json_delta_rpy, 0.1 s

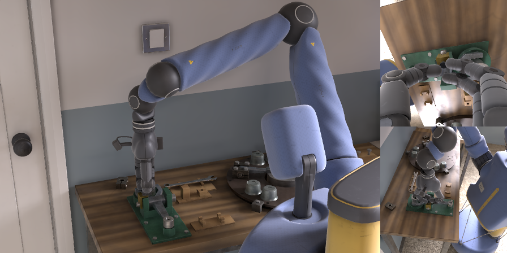R 546 28 84, -5 4 -100, 80 -60 -7, 3, tips 0 -15 159, 15 13 161, -15 8 159. Camera -588 951 877, 67 -64 -38, -70 -72 -1

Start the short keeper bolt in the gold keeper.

{"arm": {"position": {"x": -0.5, "y": 0.8, "z": 0.0}, "rotation": {"roll": 0.0, "pitch": 0.0, "yaw": -4.8}, "grip": 0.00, "thumb": {"thumb_x": 0.0, "thumb_y": 2.3, "thumb_z": -0.5}, "middle": {"middle_x": 0.0, "middle_y": -1.4, "middle_z": -0.4}}}
